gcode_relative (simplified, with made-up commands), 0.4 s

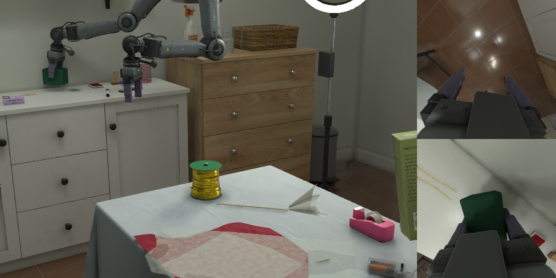R 614 -482 886, 15 -9 -98, -50 -87 0, 70. L 346 267 895, 0 0 -100, -53 -85 0, 94. Base. Camera 718 2389 1333, -30 -91 -28, -95 31 -1

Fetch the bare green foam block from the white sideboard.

T1 G91 G1 X-30.8 Y51.6 Z32.3 A-0.2 B-0.3 C0.0 S66.0
